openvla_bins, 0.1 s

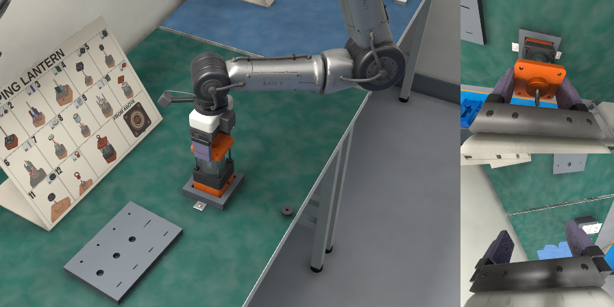R -439 -36 981, 1 71 70, 88 32 -34, 94. L -37 -24 1313, 1 72 70, 47 -62 63, 71. Base. Camera 1046, -1 -71 -70

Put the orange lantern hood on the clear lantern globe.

128 128 128 128 128 128 255 128 128 128 128 128 128 183 128 128 128
